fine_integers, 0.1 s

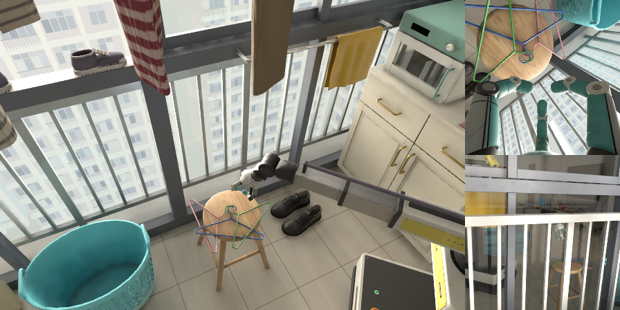R 913 -94 677, 50 -6 -86, 83 -26 50, 31, tips 0 -24 133, 20 12 133, -20 12 133. Camera 640 721 1768, 24 -65 -72, -94 -35 0
91291,-9417,67722,21789,16437,5355,3083,0,-2366,13262,2020,1160,13250,-2021,1159,13250

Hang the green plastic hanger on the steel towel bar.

91293,-9411,64954,21784,16434,5360,3088,0,-2349,13258,1982,1195,13248,-1984,1194,13248
